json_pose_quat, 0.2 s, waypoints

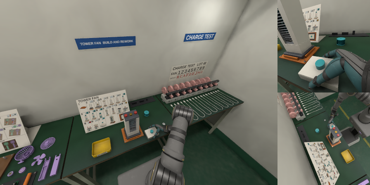R 384 -136 17, -3 78 -63, 100 1 -3, 77, tips 15 -7 104, 21 82 106, 6 82 106. Base. Camera 20 127 776, 75 -29 -60, -36 -93 0
{"arm": {"position": [0.384, -0.136, 0.017], "rotation": [0.315, -0.640, -0.637, -0.293], "gripper": 0.077, "thumb": [0.015, -0.007, 0.104], "index": [0.021, 0.082, 0.106], "middle": [0.006, 0.082, 0.106]}, "base": [0.000, 0.000, 0.000]}

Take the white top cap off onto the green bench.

{"arm": {"position": [0.385, -0.135, 0.017], "rotation": [0.314, -0.640, -0.637, -0.293], "gripper": 0.081, "thumb": [0.013, -0.010, 0.103], "index": [0.021, 0.089, 0.105], "middle": [0.006, 0.090, 0.106]}}
